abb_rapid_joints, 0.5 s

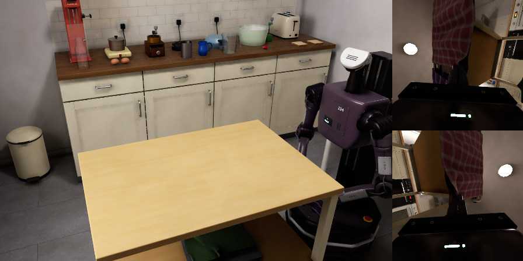R joints -8 16 -50 78 67 64 -60, 402 -86 579, 65 25 72, -74 -2 67, 2. L joints -11 17 -47 80 67 65 -60, 399 107 579, 66 -23 72, 74 1 -67, 2. Torso joints 390. Base. Camera 1345 1200 1597, -32 -82 -47, -93 36 0
T_ROB_R: MoveAbsJ [-8.2,16.2,-50.2,77.9,67.2,63.9,-60.3], vmax, fine, tool0;
T_ROB_R: g_MoveTo 1.9;
T_ROB_L: MoveAbsJ [-10.5,17.4,-47.1,79.6,66.6,64.6,-60.4], vmax, fine, tool0;
T_ROB_L: g_MoveTo 1.9;
Set_torso [389.5];
Set_base [0.0,0.0,0.0];

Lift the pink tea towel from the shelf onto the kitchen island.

T_ROB_R: MoveAbsJ [-10.0,18.4,-51.7,81.5,68.2,63.3,-61.5], vmax, fine, tool0;
T_ROB_R: g_MoveTo 0.0;
T_ROB_L: MoveAbsJ [-12.4,19.4,-48.6,83.1,67.6,64.1,-61.7], vmax, fine, tool0;
T_ROB_L: g_MoveTo 0.0;
Set_base [0.0,-0.2,0.0];
